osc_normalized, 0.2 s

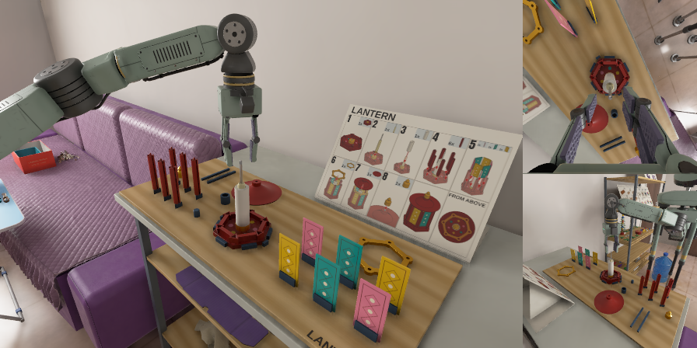R 685 -405 219, -1 0 -100, -64 77 1, 43. Base. Camera 116 -719 480, 82 38 -43, 42 -91 0

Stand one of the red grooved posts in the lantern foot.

[0.061, 0.130, 0.075, 0.000, 0.000, 0.000, 0.34, 0.000, 0.000, 0.000]
